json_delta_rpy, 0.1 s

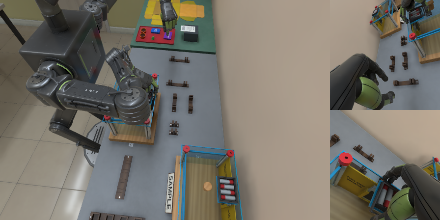R 323 -16 218, 0 0 -100, 100 -1 0, 82, tips 15 -2 124, 23 95 126, 6 95 125, -9 40 66, -21 39 60. L 392 333 313, 4 -8 -100, -42 90 -9, 13, tips 16 -27 124, 15 -66 125, 6 -43 74, -10 -40 66, -22 -39 59. Base. Camera 457 -569 892, -3 55 -83, 100 10 3

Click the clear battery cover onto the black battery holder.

{"right": {"position": {"x": -1.0, "y": 0.4, "z": -0.9}, "grip": 0.86}}
